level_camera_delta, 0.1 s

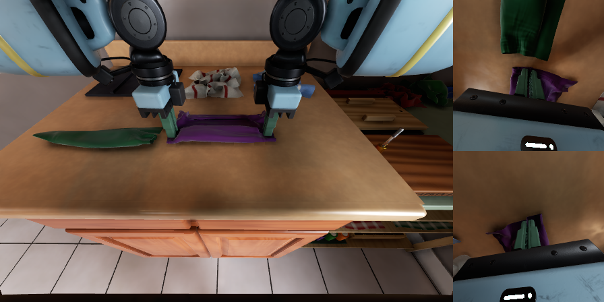R 102 244 286, -1 100 0, -2 0 -100, 2. L -133 245 282, -2 100 -4, 4 4 100, 6. Base. Head 0 49. Camera 1159, 0 75 66, 100 0 0

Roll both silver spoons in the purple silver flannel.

R500500500500500500498 L500503500499500500499 B500500500 E501500
